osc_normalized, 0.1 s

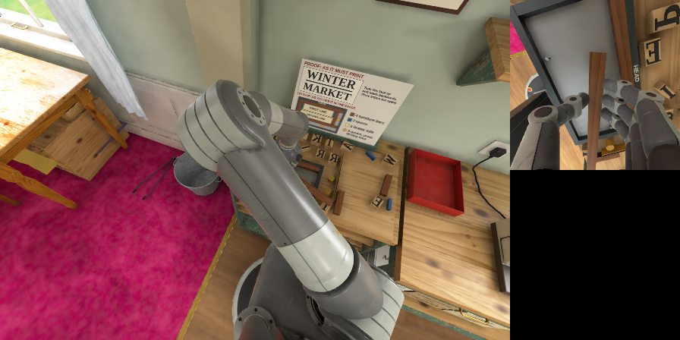R 477 235 92, 6 1 -100, 94 -34 5, 20, tips 0 -22 175, 30 22 177, 0 22 177, -30 22 177. Base. Camera 2 180 878, 46 17 -87, 35 -94 0

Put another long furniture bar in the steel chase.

[-0.053, 0.146, -0.012, 0.004, -0.001, 0.131, 0.93, 0.000, 0.000, 0.000, 0.000, 0.000, 0.000, 0.000, 0.000, 0.000, 0.000, 0.000, 0.000, 0.000, 0.000, 0.000]
